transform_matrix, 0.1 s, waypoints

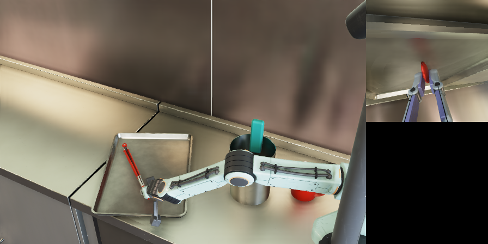R 463 378 32, 74 0 -67, 0 100 0, 8. Camera -482 628 975, 75 -30 -58, -40 -92 -4
matrix: -0.673 0.003 0.740 0.463 0.005 1.000 0.000 0.378 -0.740 0.004 -0.673 0.032; gripper: 0.008

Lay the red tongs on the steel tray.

matrix: -0.674 -0.001 0.738 0.463 -0.002 1.000 0.000 0.379 -0.738 -0.001 -0.674 0.028; gripper: 0.062
